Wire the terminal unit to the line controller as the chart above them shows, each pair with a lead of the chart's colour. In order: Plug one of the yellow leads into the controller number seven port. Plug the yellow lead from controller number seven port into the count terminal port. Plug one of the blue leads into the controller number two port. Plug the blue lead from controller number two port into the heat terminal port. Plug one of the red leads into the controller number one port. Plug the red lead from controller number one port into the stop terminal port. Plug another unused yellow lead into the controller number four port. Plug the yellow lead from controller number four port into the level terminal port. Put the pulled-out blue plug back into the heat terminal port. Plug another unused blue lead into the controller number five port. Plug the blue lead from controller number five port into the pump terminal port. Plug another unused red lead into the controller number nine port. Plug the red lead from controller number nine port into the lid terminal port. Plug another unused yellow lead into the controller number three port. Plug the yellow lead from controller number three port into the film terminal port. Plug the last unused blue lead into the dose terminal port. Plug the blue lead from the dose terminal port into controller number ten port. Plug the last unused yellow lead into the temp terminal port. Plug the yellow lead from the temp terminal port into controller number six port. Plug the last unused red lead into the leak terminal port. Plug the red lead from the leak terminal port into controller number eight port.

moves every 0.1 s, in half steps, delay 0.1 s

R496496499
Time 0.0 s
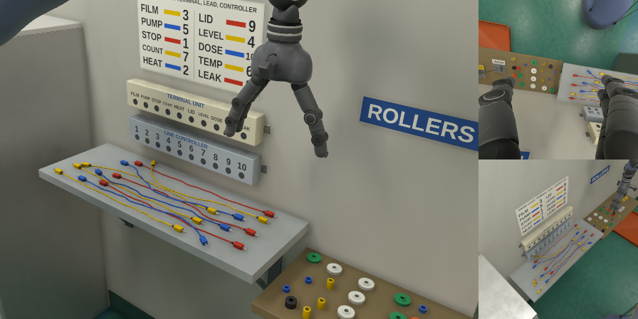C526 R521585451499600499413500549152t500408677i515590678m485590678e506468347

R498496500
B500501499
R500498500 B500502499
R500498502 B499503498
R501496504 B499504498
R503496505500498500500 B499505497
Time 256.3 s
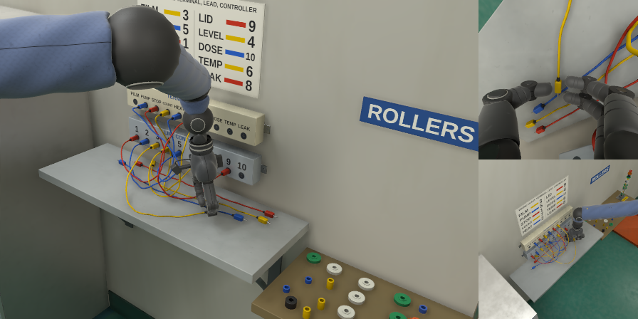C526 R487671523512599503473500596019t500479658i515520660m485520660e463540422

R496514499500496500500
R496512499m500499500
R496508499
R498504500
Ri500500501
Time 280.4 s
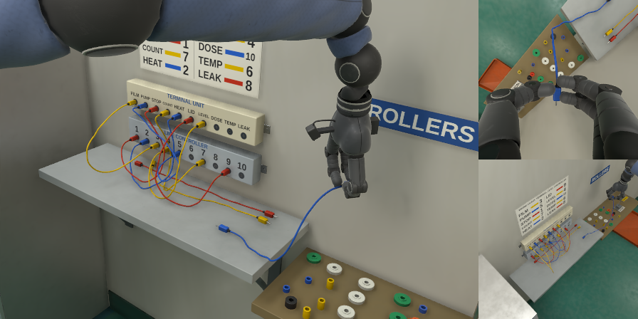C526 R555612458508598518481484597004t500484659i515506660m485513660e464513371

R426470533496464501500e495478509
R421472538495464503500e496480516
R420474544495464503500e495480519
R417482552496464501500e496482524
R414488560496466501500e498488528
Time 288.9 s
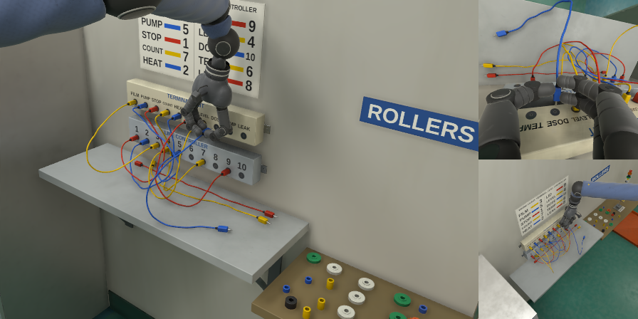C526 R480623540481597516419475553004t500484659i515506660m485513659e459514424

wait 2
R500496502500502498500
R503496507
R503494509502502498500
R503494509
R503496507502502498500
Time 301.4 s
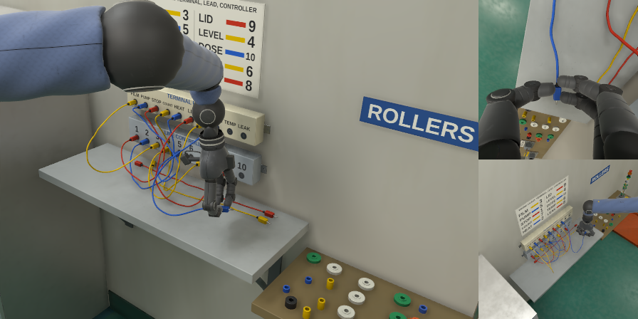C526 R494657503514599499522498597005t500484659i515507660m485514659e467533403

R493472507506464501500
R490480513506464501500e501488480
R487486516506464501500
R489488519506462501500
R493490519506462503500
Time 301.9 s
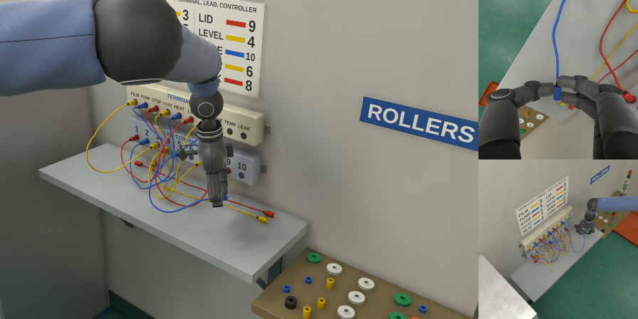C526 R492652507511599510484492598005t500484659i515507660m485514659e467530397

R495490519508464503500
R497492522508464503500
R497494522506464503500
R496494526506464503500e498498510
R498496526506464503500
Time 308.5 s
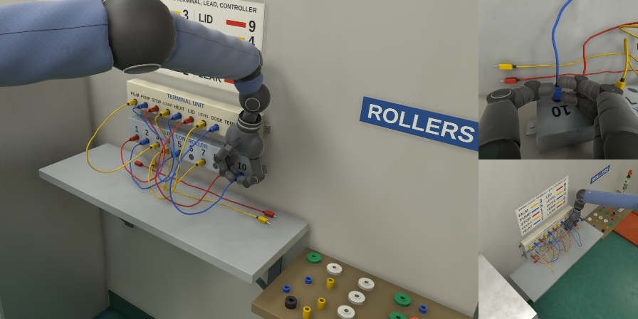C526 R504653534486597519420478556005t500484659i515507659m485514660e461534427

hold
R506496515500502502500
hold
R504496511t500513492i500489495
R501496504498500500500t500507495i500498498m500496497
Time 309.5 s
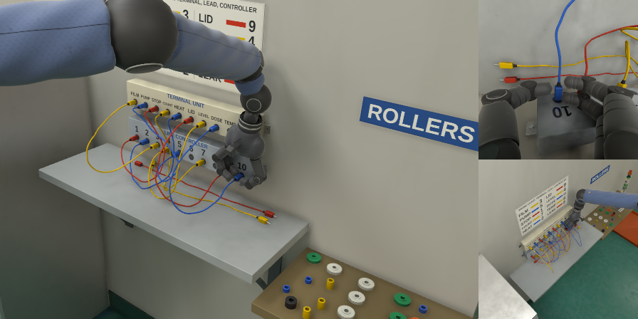C526 R504654533486597519419478555021t500476659i515522660m485518658e462533426

R494492501i500501500m500509502
R491488495498502500500i500499500m500507502
R483478481498506500500i500499500
R479476464500512500500m500500501e511488455
R487488453500524500500t500501499m500497499
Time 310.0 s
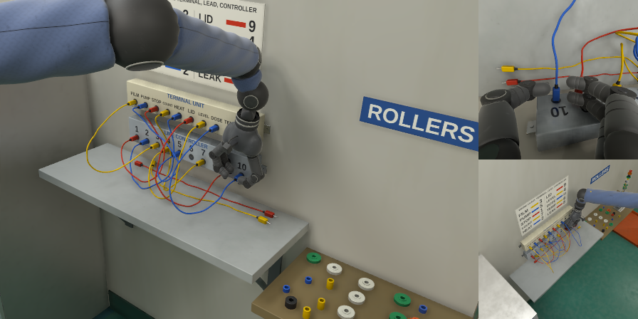C526 R502651528488597519423478560026t500476659i515522660m485526661e463531419

R495500455500532500500m500496499
R502508460500534500500
R505510464500536498500m500498500
R505510464500536498500
R504510462500534500500
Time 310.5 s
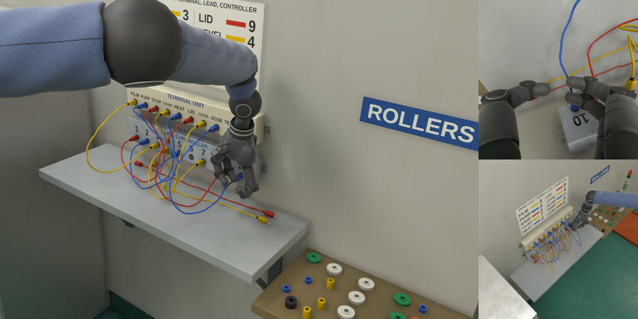C526 R503653519495597522444479580023t500477658i515522660m485522660e467534403

R506512462500534500500
R507512465500536498500e505518466
R507512467500536498500e503512466
R507510471500536498500
R508512475500534498500
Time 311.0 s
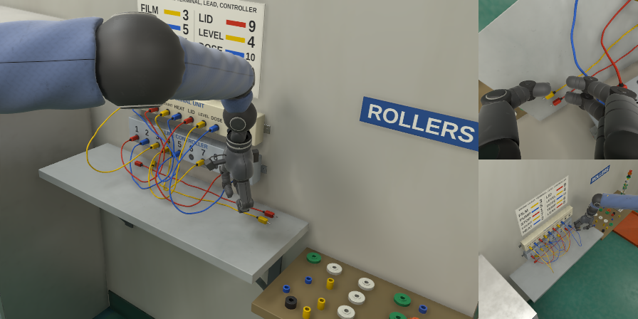C526 R506658509504597522474479594023t500477658i515522660m485522660e468537392

R509508479500534500500
R509510481500536500500
R509512483498536498500
R510512485498536498500
R511510492500534498500e500510510
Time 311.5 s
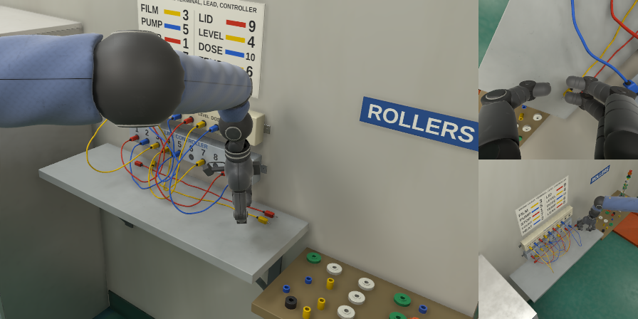C526 R509661505512597519506480598023t500477658i515522660m485522660e468542389

R512510498500534498500e501512522
R515510508498536500500
R515512521498536500500
R517514531498534498500
R523510536498534498500
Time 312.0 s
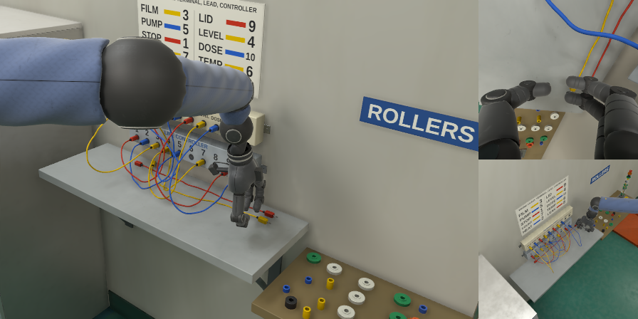C526 R515665508518598513537481591023t500477658i515522660m485522660e468545398

R524512540498532498500
R526512542500522498500
R521510536500510498500
Re495508532
R499496504
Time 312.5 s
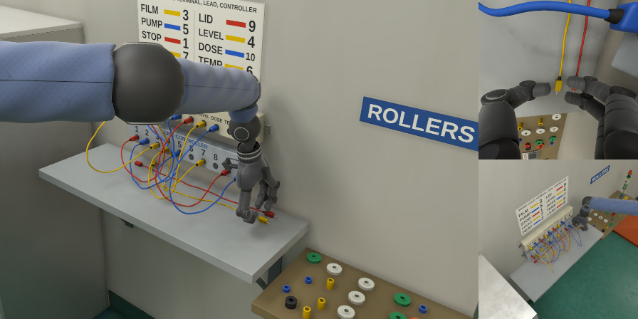C526 R521669517520598510552481583023t500477658i515522660m485522660e466548412

hold
hold
hold
R498508500t500502500i500498500m500497500
R498516500t500501500i500499500m500498500
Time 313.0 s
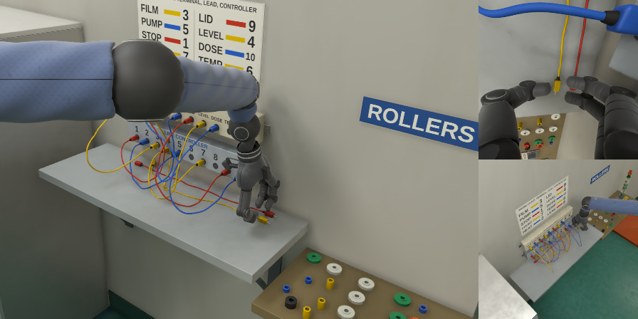C526 R521669517520597510552481583022t500477658i515522660m485522660e466549412

R500522500t500505498i500495498m500495498
R500520500t500501500i500499500m500499500
R498518500t500504499i500496499m500496499
R496512499t500499501i500501501m500501501
R498504500
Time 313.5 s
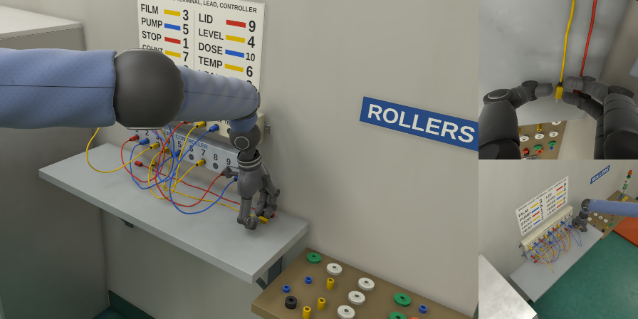C526 R521675517520597510552481583014t500481657i515518659m485518659e466552413

Rt500498502
R498504500t500498502
Rt500498502
Rt500503502i500496500m500496500
Rt500504501i500495500m500495500
R498502500m500495500
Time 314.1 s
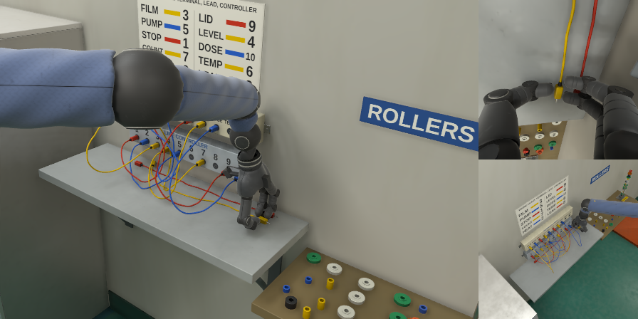C526 R521675517520598509552482583011t500483658i515517660m485516660e465552414

Rt500503501i500495500m500495500
Rt500498501i500495500m500500499
Ri500495500m500500499
Ri500495500
Rt500499501i500500499
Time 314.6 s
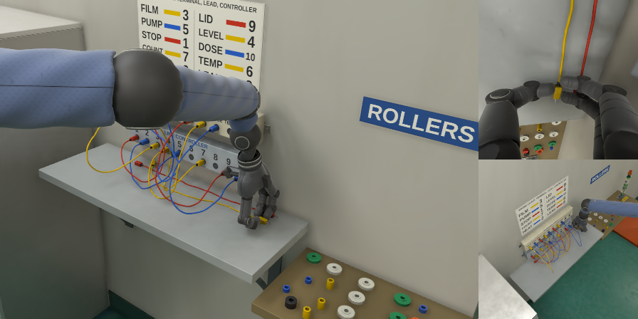C526 R521675517520598509552481583008t500483657i515511660m485515660e465552414

Rt500505499i500497498m500496499
Rt500509496i500493496m500492496
Rt500512494i500490495m500489495
Rt500512494i500490495
R498500502
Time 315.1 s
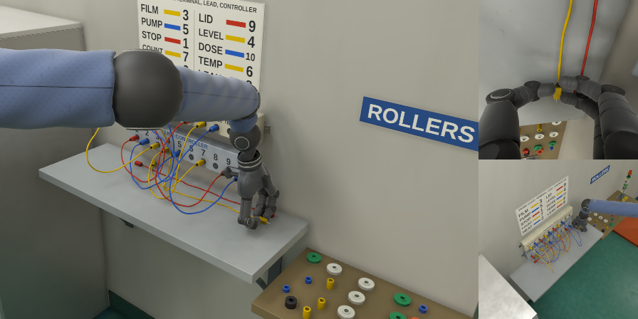C526 R521675517520597510552481583005t500484657i515509659m485514659e466552413

R498498502
Rt500513493m500489495
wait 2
R496488497
R495478493
R495466483500498500500t500511494m500490496
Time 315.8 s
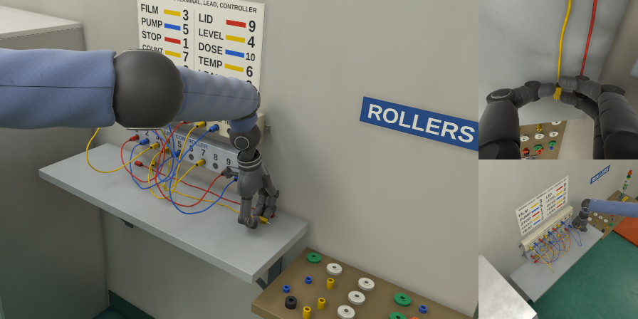C526 R521674516520597510552481583005t500484658i515509659m485514659e466551412

R494460471500492500500t500509495i500493497m500492497e507478471
R495454453500486500500e510472447
R498452437500480500500e509470429
R501456425500476500500t500510495i500492496m500491496
R504458424500474500500
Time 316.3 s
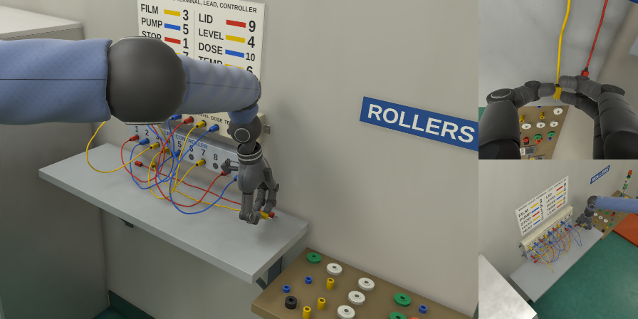C526 R521662502519597513539480590005t500484658i515509660m485514660e468543394

R513456427500476502500t500512493i500491495m500490495
R525454433498480502500t500513493i500490495m500489495
R535450443498484500500t500514492i500489494m500488494
R542450448500488500500e499480469
R546448448500490500500t500512493i500490495m500489495e498480473
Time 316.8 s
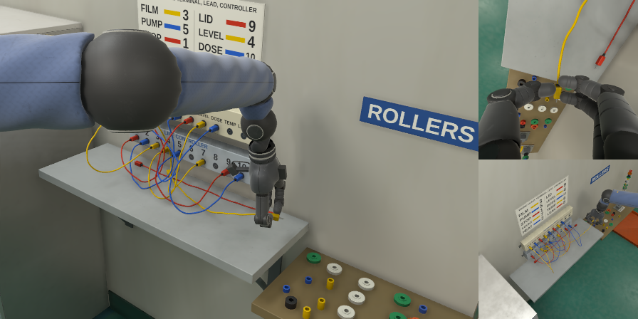C526 R528652487517597516523481595004t500484659i515509660m485514660e468537377

R546448448500490500500t500510494i500492496m500491496e497480477
R547450447498490500500
R546446448498488500500
R546446450500490500500
R548444453500490500500
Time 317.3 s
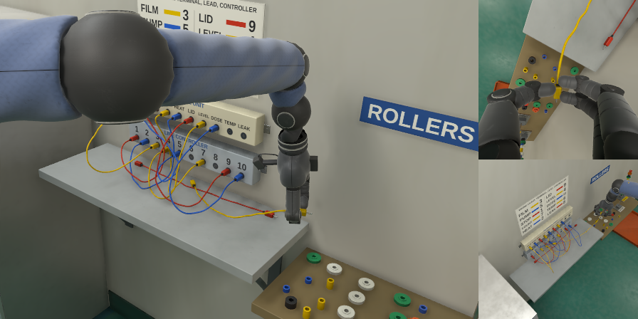C526 R543637471514597517513481597005t500484659i515509660m485514660e467531369

R547442457498490500500
R547438461498490500500e498474514
R546440463500490500500
R546436463500492498500
R547438461498492498500
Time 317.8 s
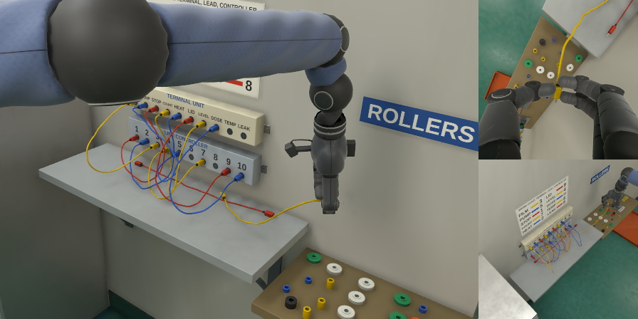C526 R556622460513597519504480598005t500484659i515509660m485514660e466525368

R546438463498490500500
R544442464498490500500t500511494m500490495
R541444468498492498500
R533454471498494498500t500512493i500491495m500489495
R524464477500496500500t500510494i500492496m500491496
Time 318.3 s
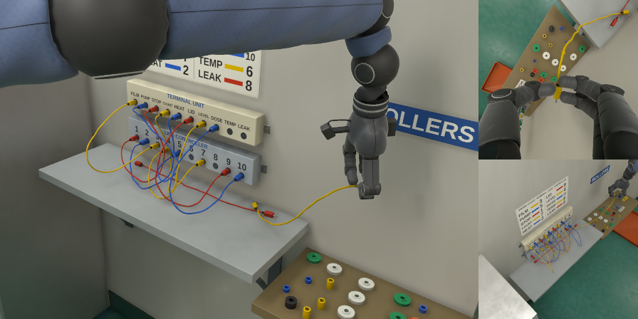C526 R568609452511597519496481598005t500484659i515509660m485514660e465519375

R510478489500498500500
hold
R496498499
hold
hold
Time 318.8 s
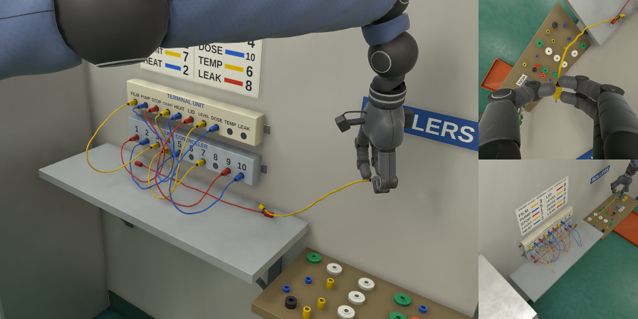C526 R571606450511597520495481598005t500484659i515509660m485514661e465518377

hold
R494496499
hold
R494494499
hold
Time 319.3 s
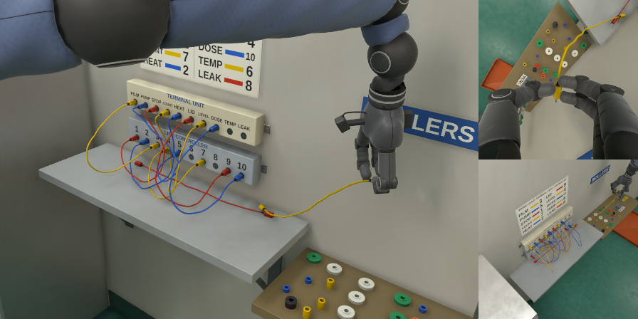C526 R570606450511597520495481598005t500484659i515509660m485514661e465518376

hold
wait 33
R489490504
R481482507
R474472512
R469464515e497482508
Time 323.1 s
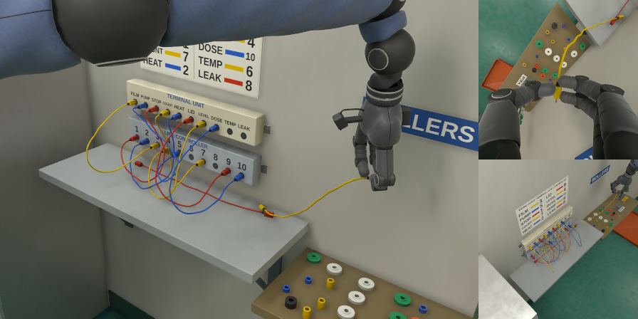C526 R568603451511597520495481598005t500484659i515509660m485514661e465517374

R460454524
R451444529
R445442530
R444442532e489462504
R446442532t500512493i500491495m500490495e489458508
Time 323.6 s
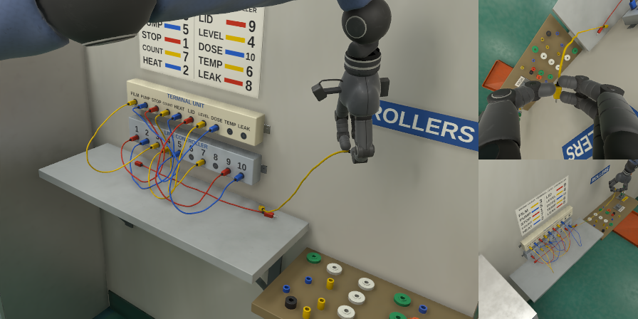C526 R557591458512597520495481598005t500484659i515509660m485514661e462508370

R444440534t500511494i500492495e491466509
R444444536t500512493i500491495e488462512
R444448538t500510494i500492495m500491495e487460516
R441448541e491470517
R441452541e493476517
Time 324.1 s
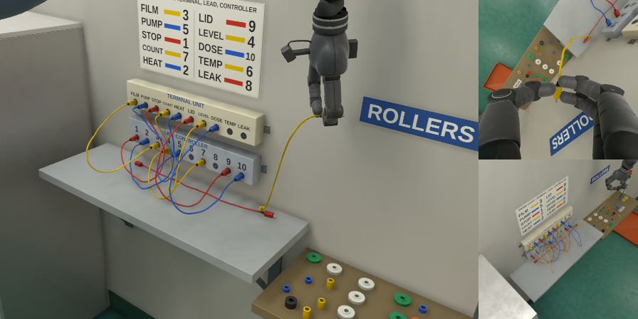C526 R543577468512597520495481598005t500484659i515509660m485514661e458497370

R445454540e487466518
R448458536500498502500i500492496e486464522
R457462530e491476519
R466472523e496488516
R480484511
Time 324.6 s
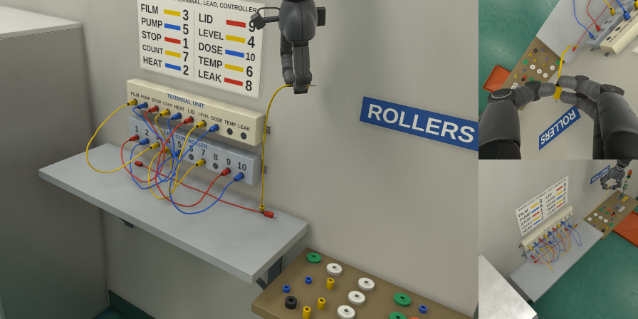C526 R530566477511597519494481598005t500484659i515509660m485514661e455488372

R491494503
hold
hold
hold
hold
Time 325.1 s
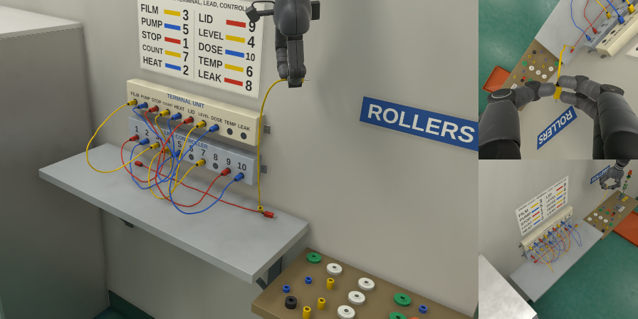C526 R529565478511598519494481598005t500484659i515509660m485514661e455488373

hold
hold
hold
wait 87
R497490508
R498486514
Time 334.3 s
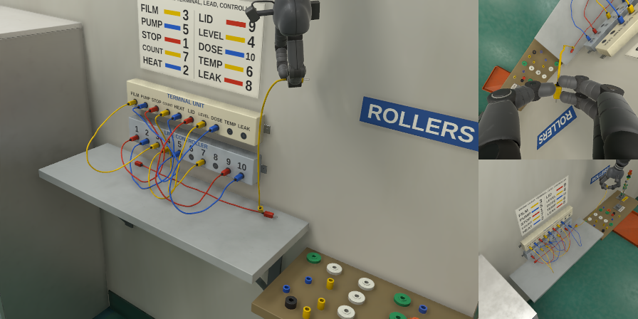C526 R529565479511598519494481598005t500484659i515509660m485514661e455488373

R499480522
R500476526
R501470535
R502466541
R500468538500500498500e490478553
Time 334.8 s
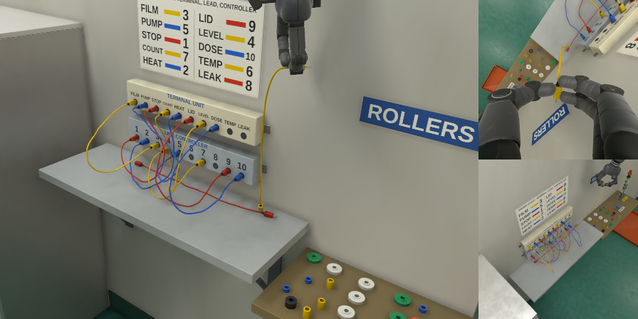C526 R530559487510598519495481598005t500484659i515509660m485514661e454485383

R500474528e485474542
R498482514e492486527
Re500500514
hold
hold
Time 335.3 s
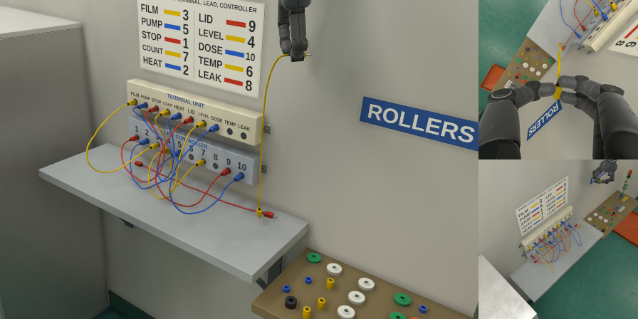C526 R531556491511597519494481598005t500484659i515509660m485514661e451480388

hold
hold
hold
R496496499
hold
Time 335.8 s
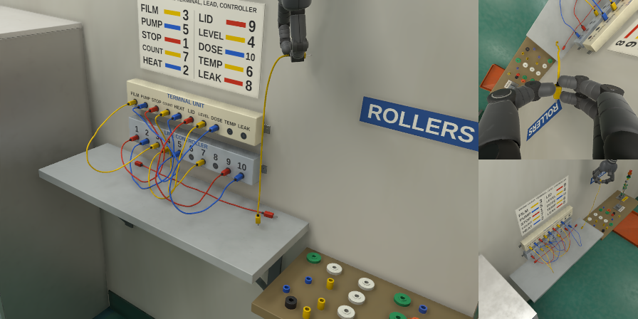C526 R531556491511597520494481598005t500484659i515509660m485514661e451480388

hold
hold
hold
hold
hold
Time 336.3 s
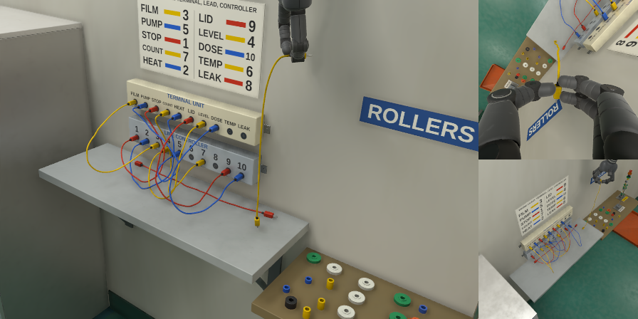C526 R531556491511597520494481598005t500484659i515509660m485514661e451480388

hold
hold
hold
hold
hold
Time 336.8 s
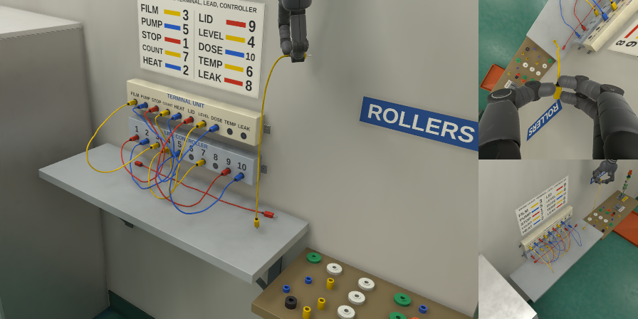C526 R531556491511597520494481598005t500484659i515509660m485514661e451480388

hold
hold
hold
hold
hold
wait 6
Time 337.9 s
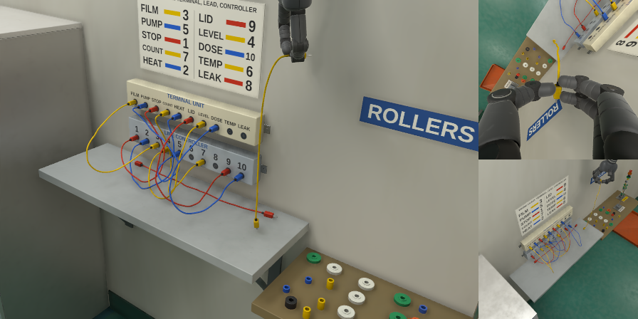C526 R531556491511597520494481598005t500484659i515509660m485514661e451480388

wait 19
R491500493500496500500
R486504486500492500500
R483506477500488500500
R480510473500484500500
R472522469498478500500
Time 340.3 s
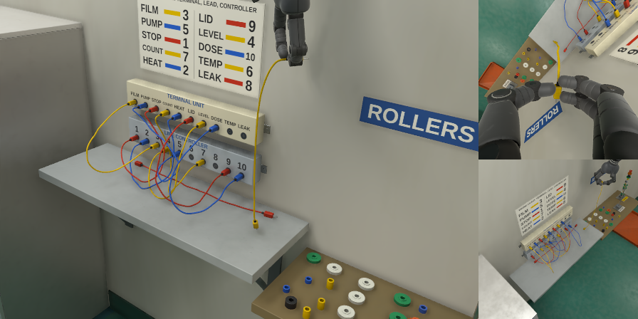C526 R528559485509597521484481597005t500484659i515509660m485514661e452481381

R466536468498472500500
R464552472498466500500e508522463
R461564480498464500500t500511494i500492495m500490495
R459570492498462500500
R459572502498462500500
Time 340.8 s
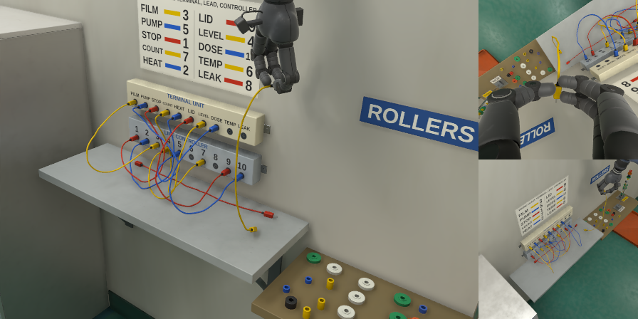C526 R518576480503598521453483587005t500484659i515509660m485514661e454487371

R459576518498464500500t500512493i500491495
R459578530498464500500t500513492i500490494m500489494
R459576540498464498500t500511494i500492495m500491495e522544530
R454574548500466498500e523546534
R447566555500472500500e516532541
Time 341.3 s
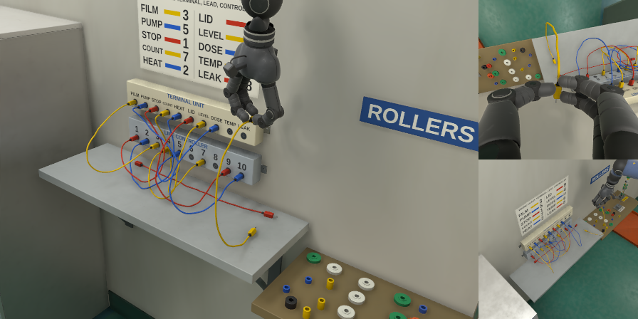C526 R509596489498598519429485569004t500484659i515509660m485514661e458496375

R440554562500478500500t500512493i500491495m500490495e513528549
R433542569500484498500t500513492i500490494m500489494e517542549
R432536572500488498500t500512493m500489495e514540551
R436534575500492500500t500510494i500492495m500491495e509528560
R441534580502494500500e505524570
